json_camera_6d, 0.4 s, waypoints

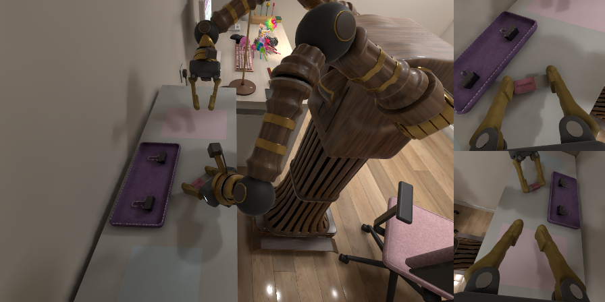R -66 -135 614, -3 100 -3, -100 -3 -2, 24. L -71 74 541, -57 -1 82, 71 -52 48, 61. Camera 1530, 4 -65 -76
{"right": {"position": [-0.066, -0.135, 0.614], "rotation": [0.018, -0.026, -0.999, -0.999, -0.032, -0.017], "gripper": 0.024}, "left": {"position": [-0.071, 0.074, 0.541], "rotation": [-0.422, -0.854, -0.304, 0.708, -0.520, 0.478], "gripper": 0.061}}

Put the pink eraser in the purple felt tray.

{"right": {"position": [-0.067, -0.135, 0.613], "rotation": [0.018, -0.031, -0.999, -1.000, -0.026, -0.018], "gripper": 0.024}, "left": {"position": [-0.082, 0.052, 0.515], "rotation": [-0.423, -0.850, -0.314, 0.701, -0.526, 0.481], "gripper": 0.048}}
